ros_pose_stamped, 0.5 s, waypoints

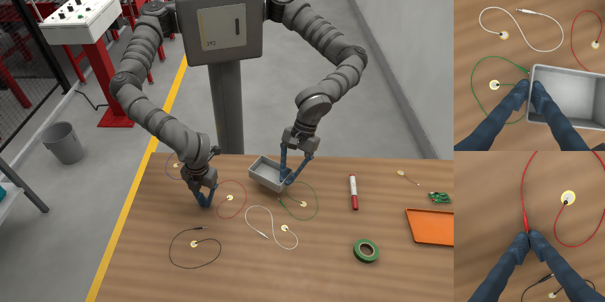R 659 -153 19, 0 0 -100, 50 87 0, 2. L 663 109 76, 29 -31 -91, -73 -68 0, 2. Camera 1203 -97 806, -69 4 -72, 13 99 -7
right_pose: {position: {x: 0.6590, y: -0.1528, z: 0.0190}, orientation: {x: 0.258, y: 0.966, z: 0.000, w: 0.003}}
right_gripper: {position: 0.0020}
left_pose: {position: {x: 0.6633, y: 0.1093, z: 0.0763}, orientation: {x: 0.894, y: -0.391, z: 0.200, w: 0.085}}
left_gripper: {position: 0.0015}

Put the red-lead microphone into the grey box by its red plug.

right_pose: {position: {x: 0.6589, y: -0.1530, z: 0.0189}, orientation: {x: 0.256, y: 0.967, z: -0.002, w: 0.001}}
right_gripper: {position: 0.0007}
left_pose: {position: {x: 0.6599, y: 0.1400, z: 0.0763}, orientation: {x: 0.895, y: -0.390, z: 0.199, w: 0.084}}
left_gripper: {position: 0.0000}
